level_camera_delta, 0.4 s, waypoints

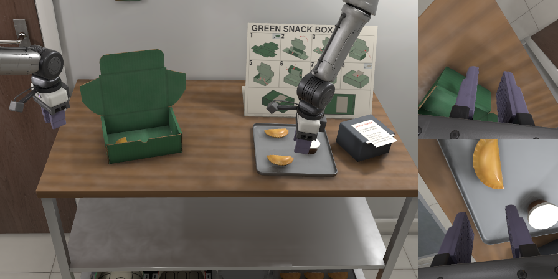R 275 815 1055, -7 100 1, 11 0 99, 41. L -398 749 1056, 0 100 0, -70 0 72, 26. Base. Camera 903, 1 61 79, 100 -2 0

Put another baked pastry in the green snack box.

R455548514500500500511 L500500500 B500500500
